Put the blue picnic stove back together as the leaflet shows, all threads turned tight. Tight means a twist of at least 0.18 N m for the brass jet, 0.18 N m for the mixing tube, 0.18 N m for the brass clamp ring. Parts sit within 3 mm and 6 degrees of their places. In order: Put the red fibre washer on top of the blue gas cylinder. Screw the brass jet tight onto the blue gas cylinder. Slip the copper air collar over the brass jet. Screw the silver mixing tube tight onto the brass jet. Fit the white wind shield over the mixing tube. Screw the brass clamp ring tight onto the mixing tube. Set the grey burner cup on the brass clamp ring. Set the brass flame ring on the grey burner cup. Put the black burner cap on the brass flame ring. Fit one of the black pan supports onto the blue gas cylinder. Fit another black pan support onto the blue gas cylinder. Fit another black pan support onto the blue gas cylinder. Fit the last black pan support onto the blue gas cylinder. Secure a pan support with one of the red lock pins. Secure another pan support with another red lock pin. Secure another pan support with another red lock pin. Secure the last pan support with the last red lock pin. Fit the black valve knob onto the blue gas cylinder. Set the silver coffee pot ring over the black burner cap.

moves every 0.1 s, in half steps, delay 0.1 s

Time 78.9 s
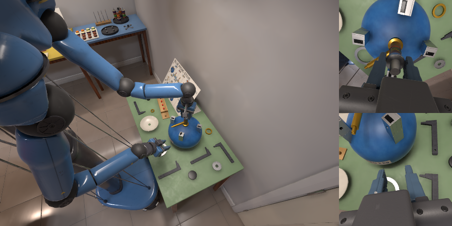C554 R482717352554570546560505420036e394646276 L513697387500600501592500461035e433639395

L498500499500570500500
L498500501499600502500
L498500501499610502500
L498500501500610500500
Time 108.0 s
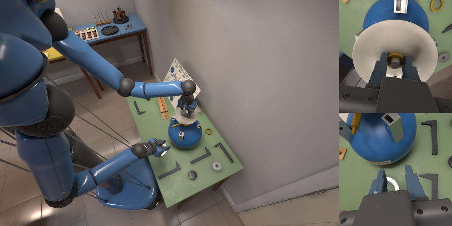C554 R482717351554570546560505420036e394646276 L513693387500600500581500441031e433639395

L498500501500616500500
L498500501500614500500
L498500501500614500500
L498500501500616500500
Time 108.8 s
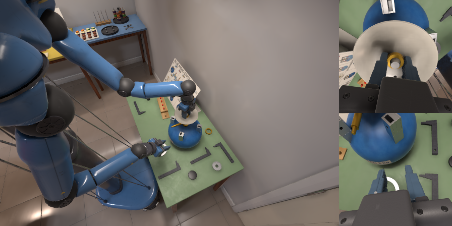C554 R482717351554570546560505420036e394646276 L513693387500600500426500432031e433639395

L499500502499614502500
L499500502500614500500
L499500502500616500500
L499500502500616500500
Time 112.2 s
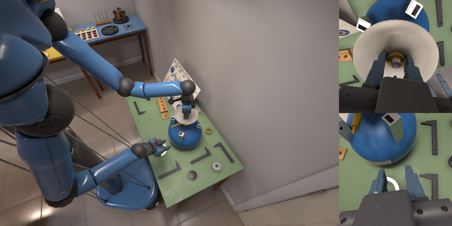C554 R482717352554570546560505420036e394646276 L512693387500600500502500400038e433639395

L500500500500386500500
L500500500500386500500
L500498500500384500500
L500498500500384500500
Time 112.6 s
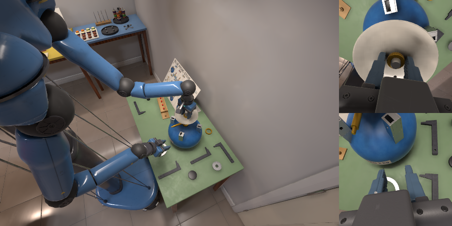C554 R482717352554570546560505420036e394646276 L512693387500600500579500438038e433639395

L500500500500384500500
L500500500500384500500
L500500500500386500500
L502500501500386500500
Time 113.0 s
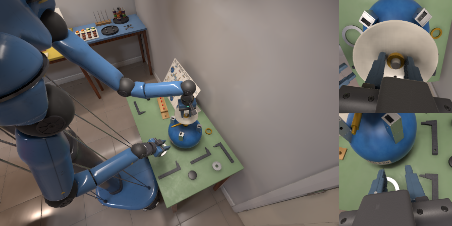C554 R482717352554570546560505420036e394646276 L512693387500600500597500522038e433639395

L502498501500384500500
L500498500500392500481
L500500500500434500500
L500500500500478500500
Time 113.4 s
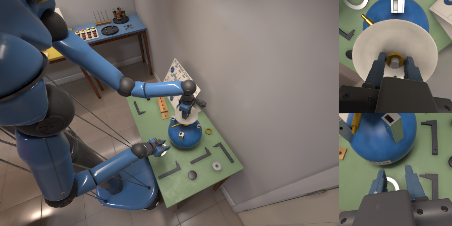C554 R482717352554570546560505420036e394646276 L513693387500600500547500588038e433638395

hold
L500500500501508498500
L500500500501550498500
L500500500500594500500
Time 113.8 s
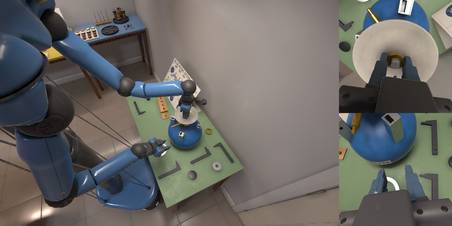C554 R482717351554570546560505420036e394646276 L513693387500600500540500592031e433638395

L500500500500612500500
L500500500500614500500
L498498499500614500500
L498498499500616500500
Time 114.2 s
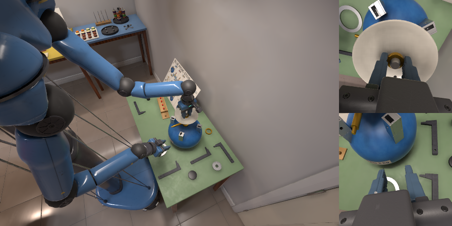C554 R482717352554570546560505420036e394646276 L513693387500600500593500536031e433638395

L498498499500616500500
L498498501500616500500
L498498501500616500500
L498498501500614500500
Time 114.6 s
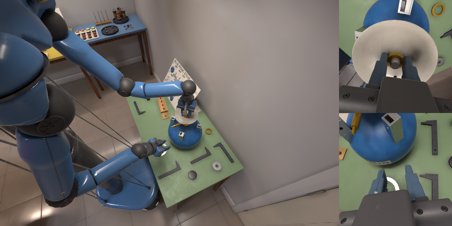C554 R482717352554570546560505420036e394646276 L513693387500600500587500451031e433639395

L498498501500614500500
L498498501500616500500
L498498501500616500500
L498498501500616500500
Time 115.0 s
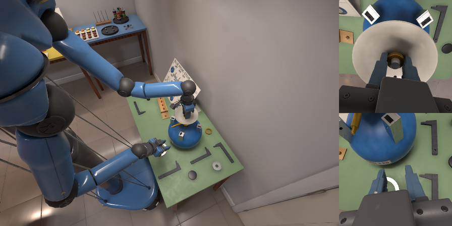C554 R482717351554570546560505420036e394646276 L513693387500600500517500402031e433639395

L498498501500616500500
L498498501500616500500
L499498502500614500500
L499498502500614500500
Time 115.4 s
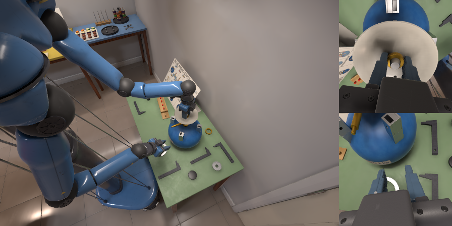C554 R482717351554570546560505420036e394646276 L513693387501600500434500425031e433639395

L499498502500616500500
L499498502500616500500
L499498502500616500500
L499498502500616500500
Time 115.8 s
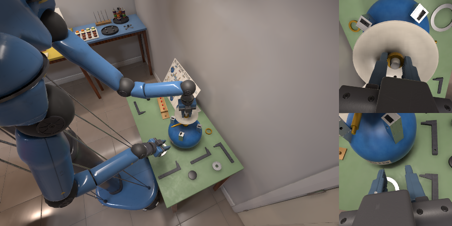C554 R482717351554570546560505420036e394646276 L513693387500600500400500503031e433639395

L499498502500616500500
L499496502500614500500
L499496502500614500500
L499496502500608500500
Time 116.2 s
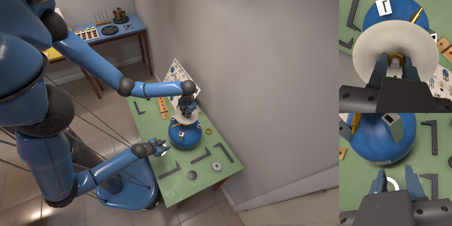C554 R482717351554570546560505420036e394646276 L513693387500600500439500579031e433639395

L499496502500566500500
L499496502500522500500
hold
hold
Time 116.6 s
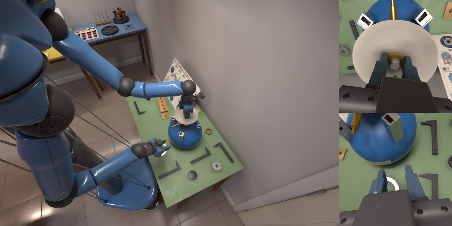C554 R482717351554570546560505420036e394646276 L513693387500600500486500599031e433639395

L499496502500500500510
L499496502500500500508
hold
hold
L500498500500492500500
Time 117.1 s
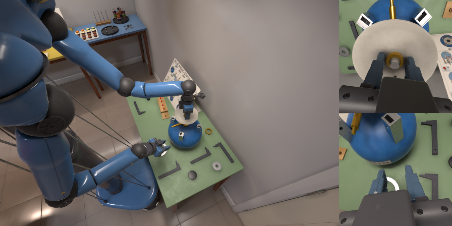C554 R482717352554570546560505420036e394646276 L513693387500600500487500599041e433638395

L500500500500452500500
L500500500500410500500
L500500500500394500500
L500500500500392500500
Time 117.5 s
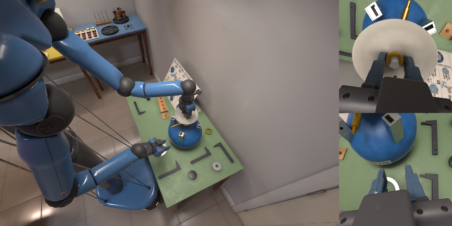C554 R482717352554570546560505420036e394646276 L513693387500600500444500583039e433639396

L498500499500390500500
L498500499502390501500
L498500499502392501500
L500498500500392500500
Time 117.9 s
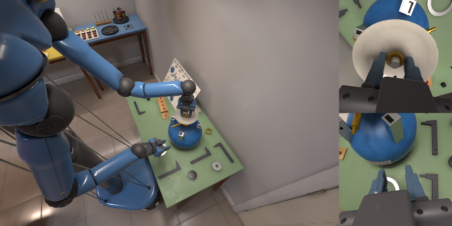C554 R482717352554570546560505420036e394646276 L512693387500600500401500514039e433639395

L500498500500390500500
L500500500500390500500
L498500499500390500500
L498500499500390500500
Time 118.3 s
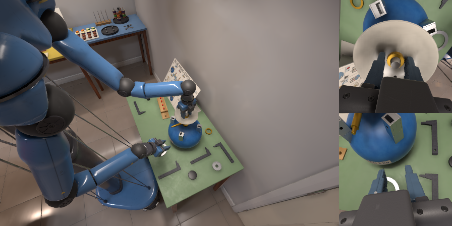C554 R482717352554570546560505420036e394646276 L512693387500600500424500435039e433639395

L498500499500392500500
L500500500500392500500
L500498500500390500500
L500498500500398500481
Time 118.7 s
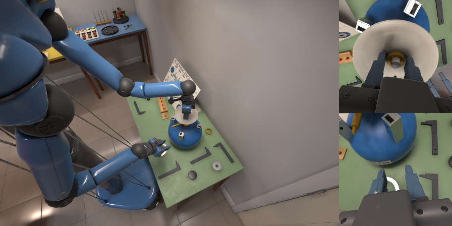C554 R482717352554570546560505420036e394646276 L512693387500600500497500400039e433639395

L500500500500438500500
L500500500500478500500
hold
hold
